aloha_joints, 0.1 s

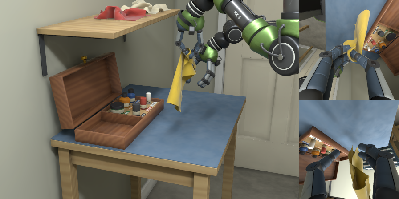R joints -16 -34 121 -12 -37 -117, 359 -96 148, 27 51 -82, -88 47 0, 45, tips 0 -32 146, 12 30 147, -12 31 147. L joints -38 -14 137 -20 -85 -131, 359 20 283, 4 -26 -97, 98 18 0, 0, tips 0 8 146, 12 -5 146, -12 -4 148. Torso joints 799. Base. Camera 92 1270 559, 30 -90 -33, -95 -31 0
[-0.664, -0.252, 2.385, -0.353, -1.479, -2.291, 0.00, 0.000, 0.008, 0.146, 0.012, -0.005, 0.146, -0.012, -0.004, 0.148, -0.280, -0.588, 2.103, -0.218, -0.643, -2.034, 0.36, 0.000, -0.032, 0.146, 0.012, 0.030, 0.147, -0.012, 0.031, 0.147, 0.799, 0.000, 0.000, 0.000]

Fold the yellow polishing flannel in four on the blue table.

[-0.664, -0.252, 2.385, -0.354, -1.478, -2.291, 0.00, 0.000, -0.012, 0.137, 0.012, 0.008, 0.140, -0.012, 0.013, 0.140, -0.369, -0.572, 1.975, -0.343, -0.484, -1.794, 0.36, 0.000, -0.033, 0.145, 0.012, 0.031, 0.147, -0.012, 0.031, 0.147, 0.799, 0.000, 0.000, 0.000]
